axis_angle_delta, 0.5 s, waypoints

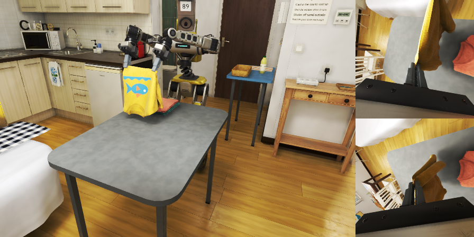R 681 -108 308, 54 9 -84, -84 3 -53, 5. L 681 67 307, 53 -18 -83, -84 -5 -53, 3. Base. Camera 1694 619 545, -84 -34 -41, -39 92 2

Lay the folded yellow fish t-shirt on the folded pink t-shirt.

right position: 1.6 0.0 -3.3; rotation: -0.09 -0.97 -0.20 1.9; gripper: 0.0
left position: 1.7 0.0 -3.2; rotation: -0.08 -0.98 0.17 1.6; gripper: 0.0
base: 0.0 0.0 0.0
